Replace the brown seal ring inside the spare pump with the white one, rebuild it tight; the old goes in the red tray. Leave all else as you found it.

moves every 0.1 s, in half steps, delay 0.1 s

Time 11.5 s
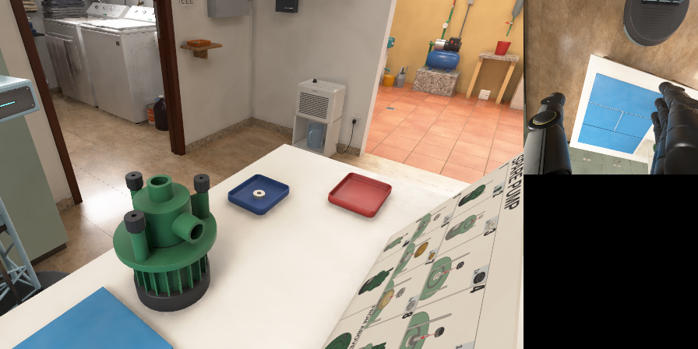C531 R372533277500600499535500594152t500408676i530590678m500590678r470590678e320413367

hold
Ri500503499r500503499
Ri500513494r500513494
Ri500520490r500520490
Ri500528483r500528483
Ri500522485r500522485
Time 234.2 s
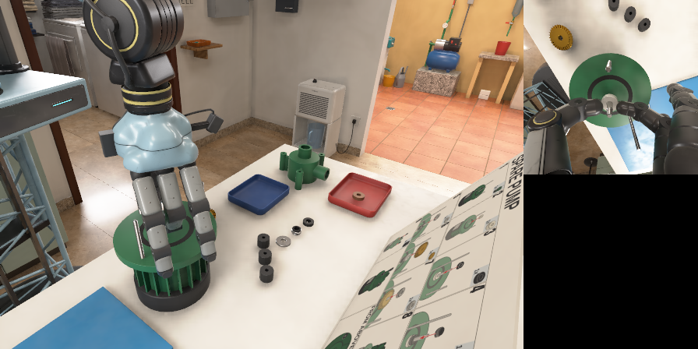C531 R466578350500600500551500414020t500476658i530601673m500519660r470600673e390424373

R500520500
R500512500
hold
hold
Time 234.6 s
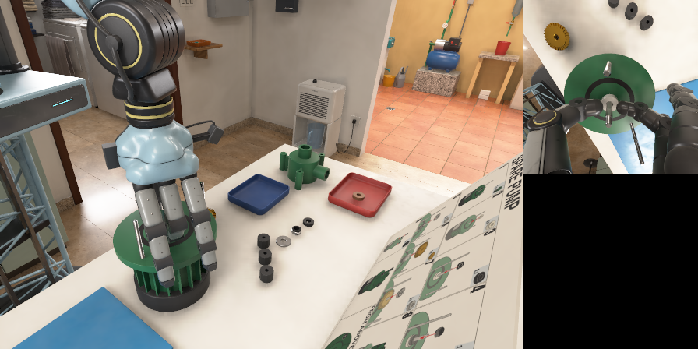C531 R466582350500600500551500414020t500476658i530601673m500519660r470600673e392426371

hold
R499502502500498500500t500502499m500497499
Rt500499500m500499500
Rm500501500
R500500500500498500500
Rt500498500m500502500
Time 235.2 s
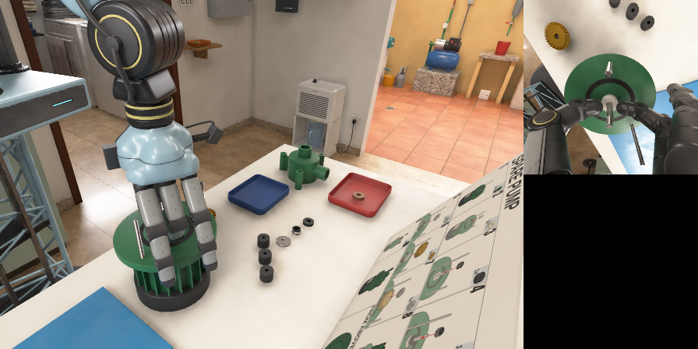C531 R466582350500600500551500414021t500475658i530601673m500519660r470600673e392426371

R500498500t500498500i500502499m500503500r500502499
R500490500t500495500i500512493m500507500r500512493
R500476500500502500500t500496500i500516490r500518489
R500452500i500516489r500518488
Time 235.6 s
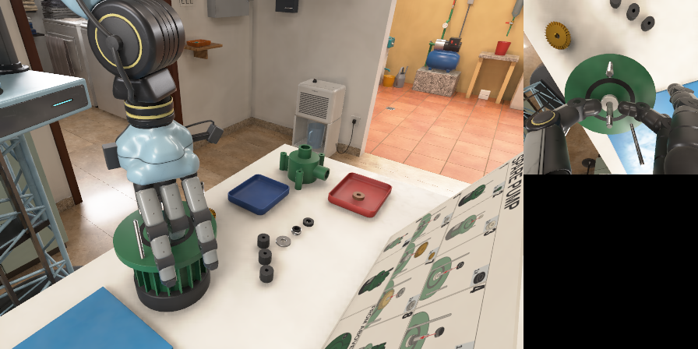C531 R466582350500600500552500415026t500473658i530604672m500522660r470603672e392426371

R500432500500502500500t500499500i500512490r500513491
R500420500i500508493r500508494
R505424503i500506495
R526442514500496500500r500502498
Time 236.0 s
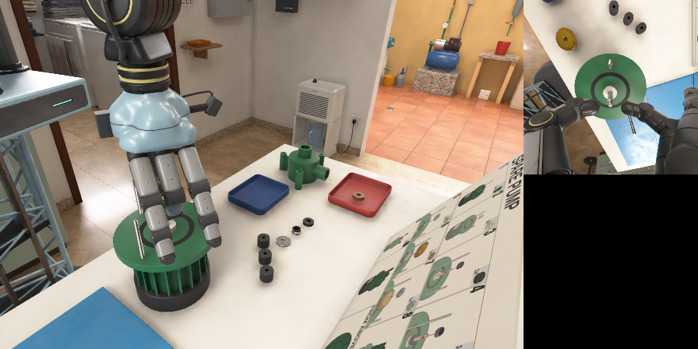C531 R466569350500600500551500414033t500470658i530621660m500527660r470623659e385420377

R547464531502494501500
R577488549502492501500e537516495
R595506562500488500500r500502498e560528490
R605522569500486500500r500503497
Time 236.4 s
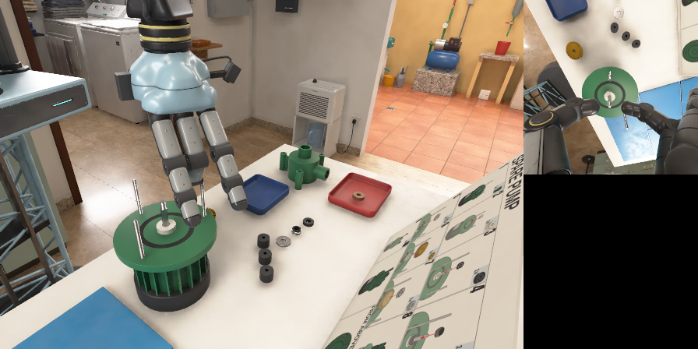C531 R475560356500600500554500416033t500470658i530625657m500527660r470623659e387420379

R608532570500486500500
R608540570500488500500
R607548570499488497500
R603556568499488497500
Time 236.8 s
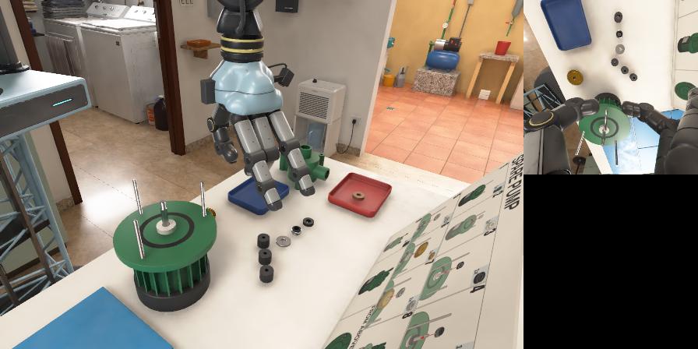C531 R497566371499600500562501422033t500470658i530625657m500527660r470622659e404429378

R598562565501488498500
R593572561501488498500e589576508
R588582558499488497500e585580511
R576590551499490497500e578580512
